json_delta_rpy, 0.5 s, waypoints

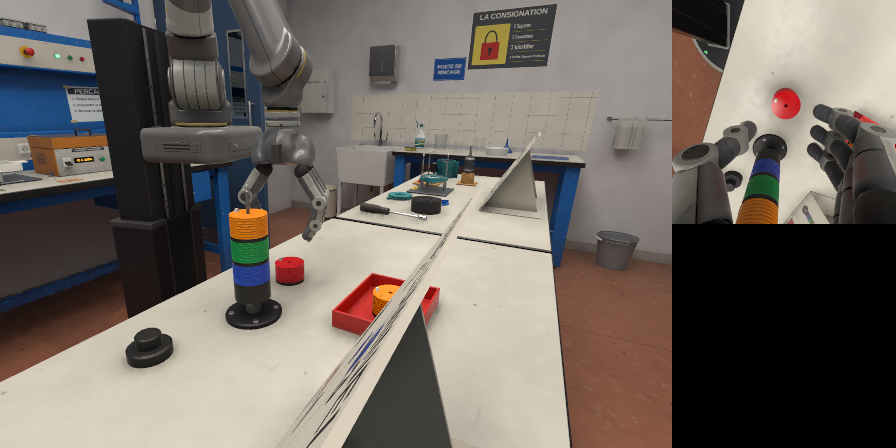R 366 -245 992, 0 0 -100, 99 13 0, 73, tips 0 -49 176, 30 46 178, 0 47 178, -30 46 178. Base. Camera 589 -864 1191, -19 94 -29, 98 20 1

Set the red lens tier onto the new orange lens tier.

{"arm": {"position": {"x": 1.9, "y": 12.8, "z": -49.6}, "rotation": {"roll": 0.0, "pitch": 0.2, "yaw": 2.2}, "grip": 0.47, "thumb": {"thumb_x": 0.0, "thumb_y": 1.7, "thumb_z": 0.0}, "index": {"index_x": 0.0, "index_y": -1.4, "index_z": 0.0}, "middle": {"middle_x": 0.0, "middle_y": -1.7, "middle_z": 0.0}, "ring": {"ring_x": 0.0, "ring_y": -1.3, "ring_z": 0.0}}}
